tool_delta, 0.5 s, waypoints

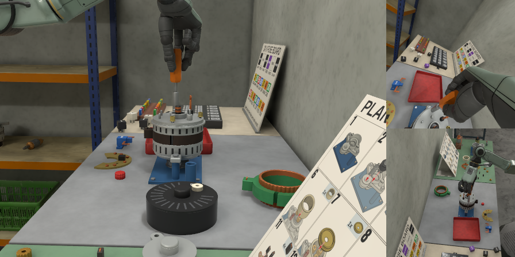R -40 67 905, 0 100 0, 44 0 90, 21, tips 19 35 148, 31 76 150, 8 74 149, -14 52 68. Base. Camera 323, 0 25 97, 100 -2 0

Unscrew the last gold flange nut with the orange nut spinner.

R500499500500500446503t500499500i500501500m500501500r501499501 B500500500
